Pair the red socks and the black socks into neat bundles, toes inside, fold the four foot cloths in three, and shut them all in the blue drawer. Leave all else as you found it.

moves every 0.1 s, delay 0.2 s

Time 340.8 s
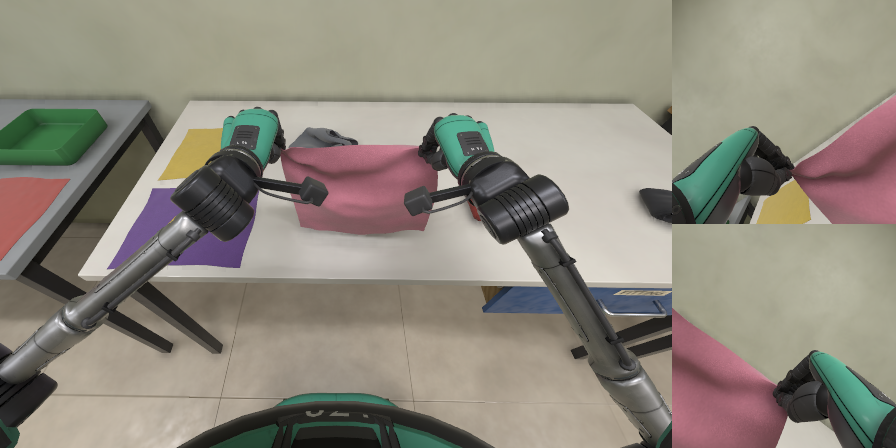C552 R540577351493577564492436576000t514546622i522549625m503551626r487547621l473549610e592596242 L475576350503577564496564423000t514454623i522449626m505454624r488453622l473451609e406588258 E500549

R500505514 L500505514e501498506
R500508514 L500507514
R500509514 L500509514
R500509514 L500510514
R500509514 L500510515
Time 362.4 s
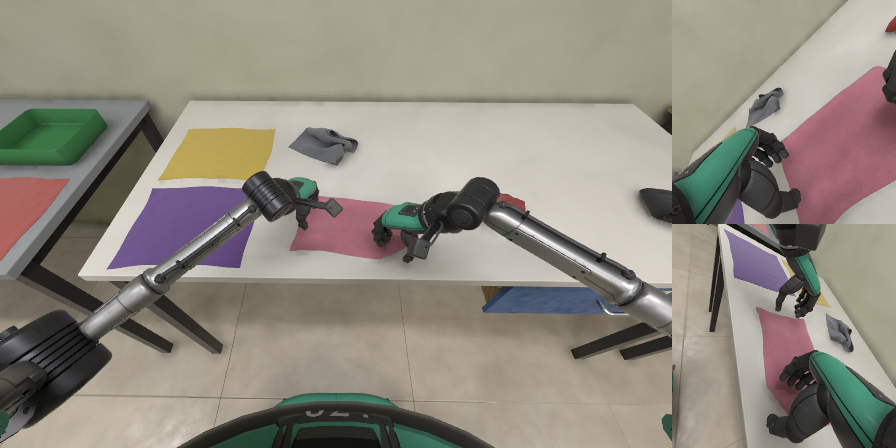C552 R531626332507600493428510568050t515515624i521579625m504579625r487580622l473582609e607576261 L484628355501600507477507403046t515483624i521423625m504423625r488422622l472420609e418589268 E500549

R498511500498497497500 L503511507497500501500
R498510501498497497500 L502511506497500501500
R499509501 L502509505
R499506500499499499500 L501505503499500500500
hold
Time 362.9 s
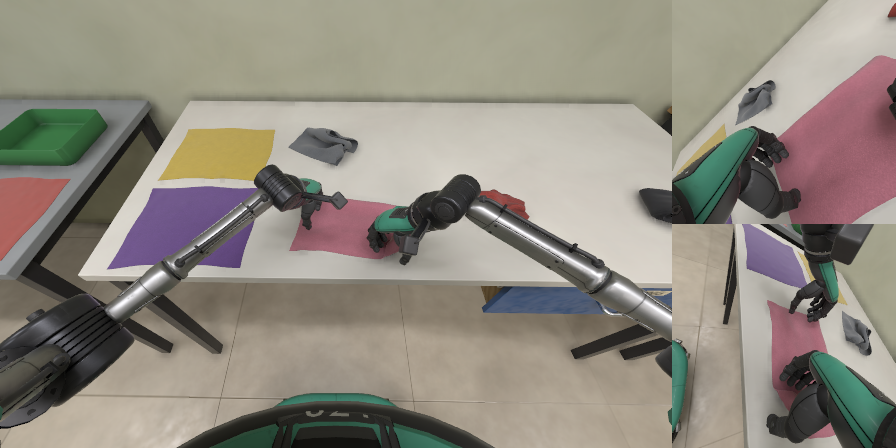C552 R530631332513599489424517563050t515515624i521579625m504579625r487580622l473582609e603578264 L485634358500600501477501403046t515483624i521423625m504423625r488422622l472420609e422588272 E500549

hold
hold
R500502500 L500502500
R500504500 L500505500
R500505500 L500506499
R500505500 L500505499
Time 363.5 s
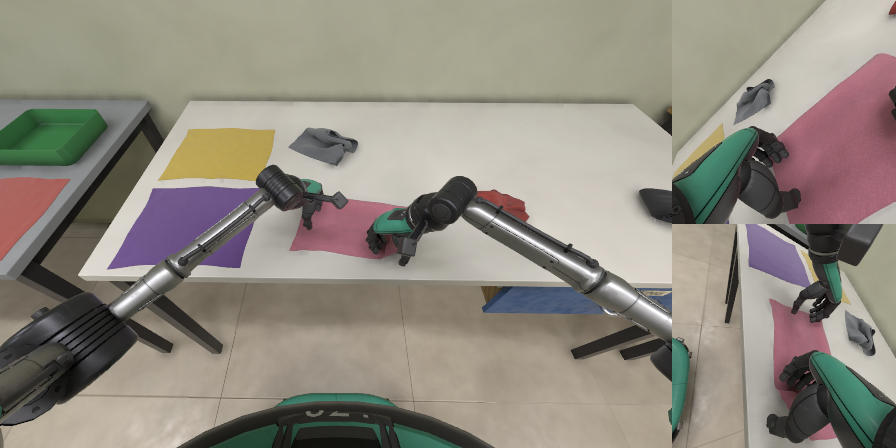C552 R530632332514598489425518563050t515515624i521579625m504579625r487580622l473582609e602579264 L485635359500600500477500403046t515483624i521423625m504423625r488422622l472420609e423589272 E500549

hold
hold
hold
R501500500
R503500500 L500500500
R505500499
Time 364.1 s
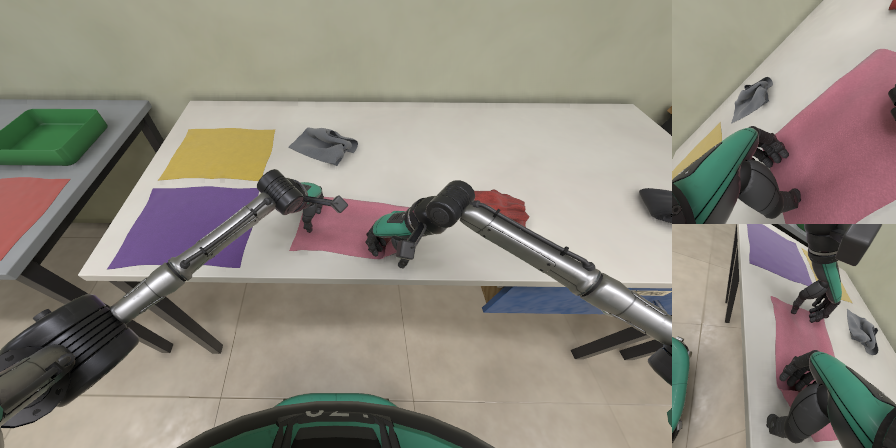C552 R530634332513598489425517563050t515515624i521579625m504579625r487580622l473582609e602579264 L485637358500600500477500403046t515483624i521423625m504423625r488422622l472420609e423589271 E500549

R506499499
R506499499
R506500499
R507500498
R507500498
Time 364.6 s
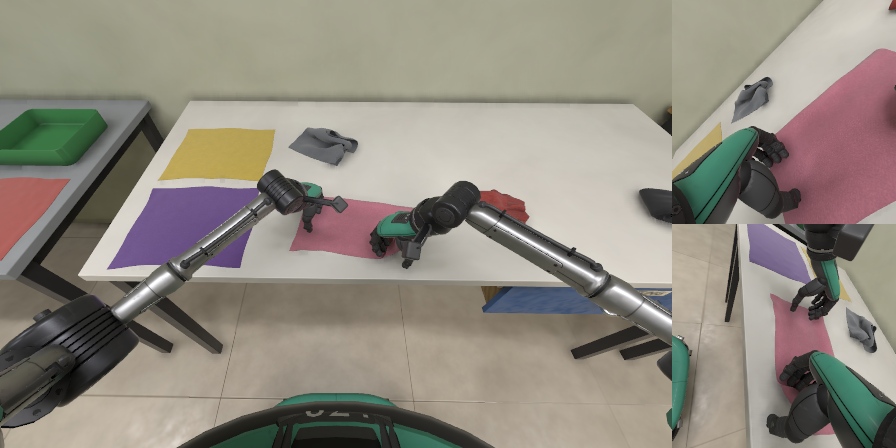C552 R533634332513598489425517563050t515515624i521579625m504579625r487580622l473582609e604578263 L485637359500600500477500403046t515483624i521423625m504423625r488422622l472420609e423589271 E500549

R507500497
R507500496
R508500495
R508500495
R507500494
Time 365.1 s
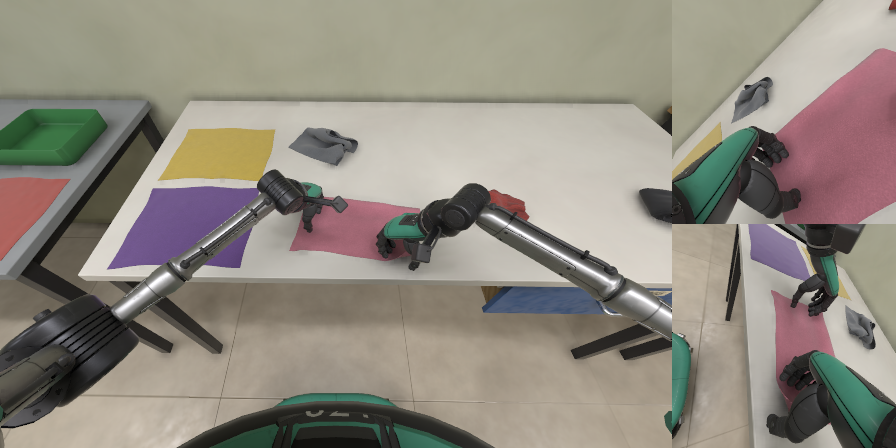C552 R536634330514598489425517563050t515515624i521579625m504579625r487580622l473582609e607576260 L485637359500600500477500403046t515483624i521423625m504423625r488422622l472420609e423589271 E500549

R507500493
R507500493
R507499493
R506499493
R506500492
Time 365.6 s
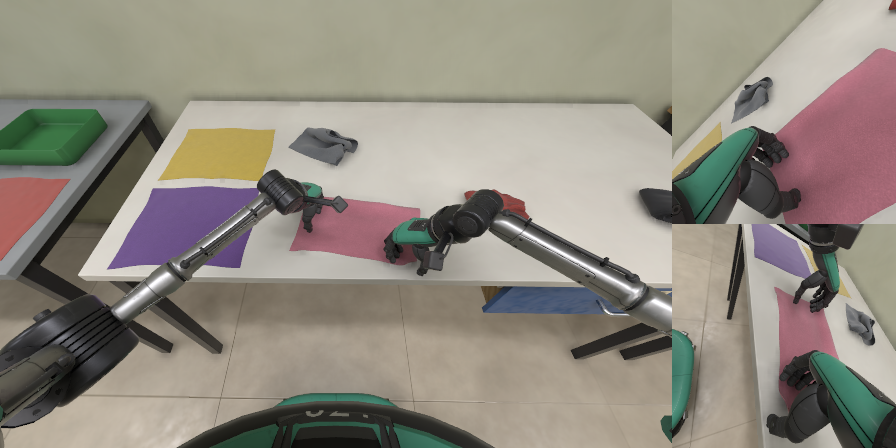C552 R540634327514598489425517563050t515515624i521579625m504580625r487580622l473582609e611574257 L485637359500600500477500403046t515483624i521423625m504423625r488422622l472420609e423589271 E500549

R506500492
R505500493
R505500494
R504500493
R504500493
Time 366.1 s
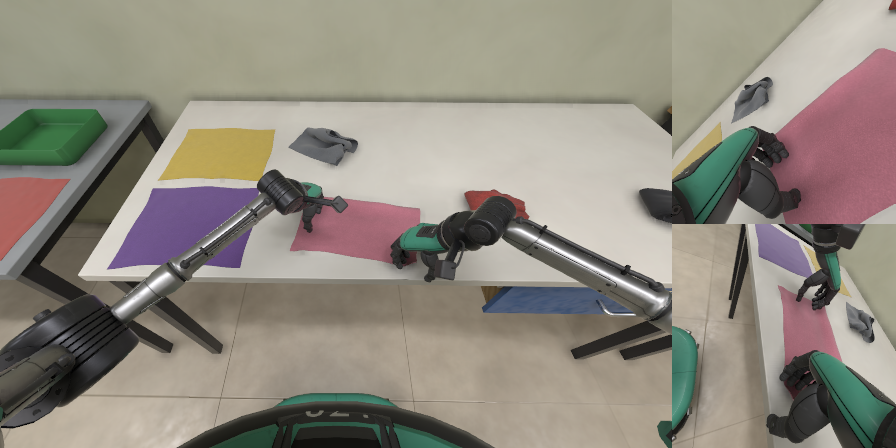C552 R544634323514598489425517563050t515515624i521579625m504580625r487580622l473582609e614572254 L485637359500600500477500403046t515483624i521423625m504423625r488422622l472420609e423589271 E500549

R504500494
R504499495
R503499495
R503500496
R502500497
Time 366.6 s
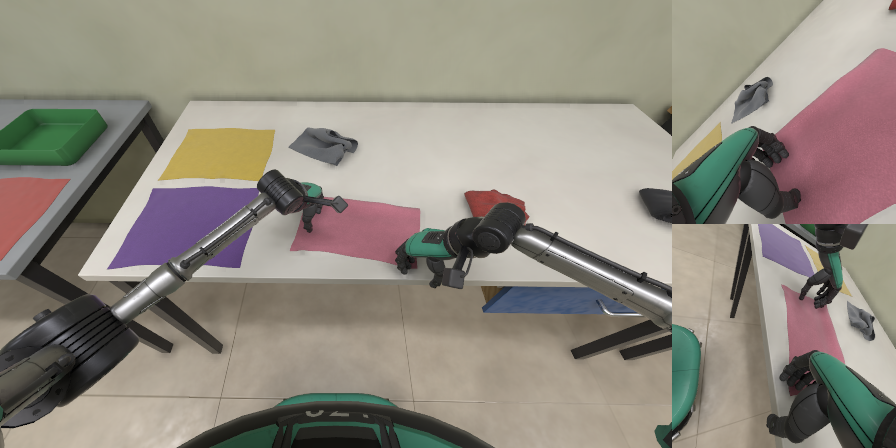C552 R546634320514598489424517563050t515515624i521579625m504580625r487580622l473582609e616570251 L485637359500600500477500403046t515483624i521423625m504423625r488422622l472420609e423589271 E500549

R501500498
hold
hold
hold
R500493501501503501500t500503500i500499500m500499500r500495500l500495500
R500487502501506502500t500508500i500496500m500498500r500494500l500494500
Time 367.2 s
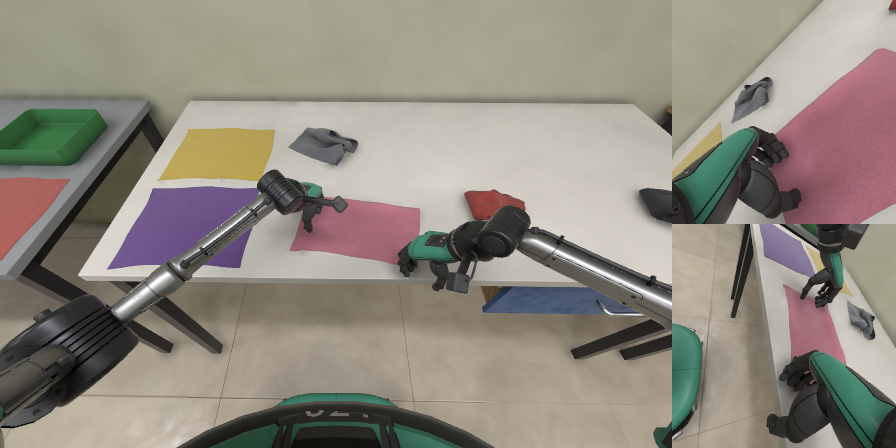C552 R546634319514598489424517563050t515515624i521579625m504580625r487580622l473582609e616569251 L485637359500600500477500403046t515483624i521423625m504423625r488422622l472420609e423589271 E500549

R501486503502509502500t500503500i500499500m500499500r500497500l500497500
R501490504502511502500t500498500i500499500m500499500r500502500l500502500
R500493506502512501500
R499496509503513501500t500498500
R499497512503515501500
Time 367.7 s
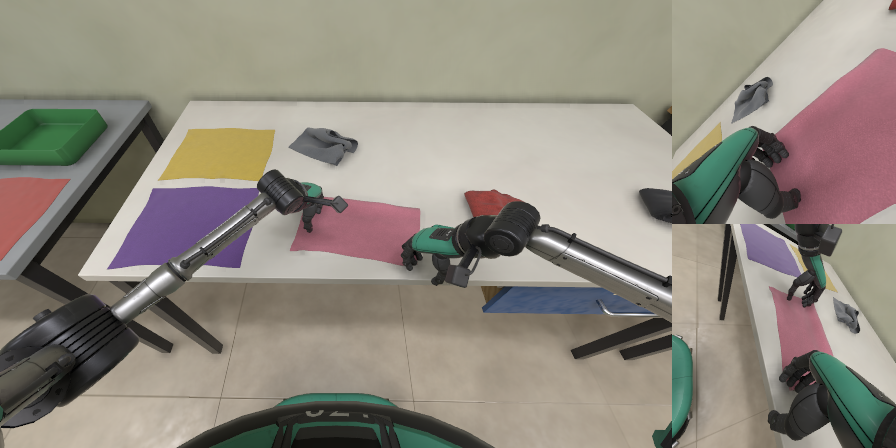C552 R546629321509599490434513574045t515518624i521577625m504578625r487577622l473579609e618568249 L485637359500600500477500403046t515483624i521423625m504423625r488422622l472420609e423589271 E500549

R499498514503516501500
R498499517503516501500
R497499519503517501500
R497498521503517501500
R498499522503517501500
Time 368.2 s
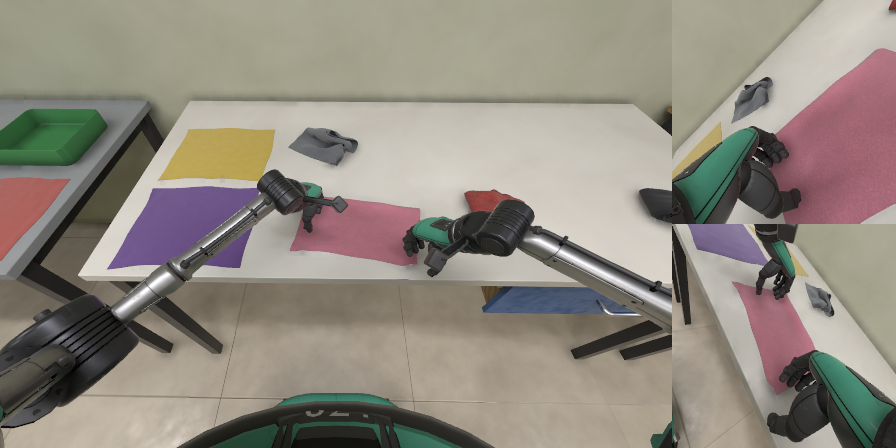C552 R545628329504600494459507591046t515516624i521577625m504578625r487578622l473580609e614573250 L485637359500600500477500403046t515483624i521423625m504423625r488422622l472420609e423589271 E500549

R498499522504516501500
R497499522504516500500
R497499521503515500500e484512512
R497501520503515501500e485510512
R498506518502513500500e484510510
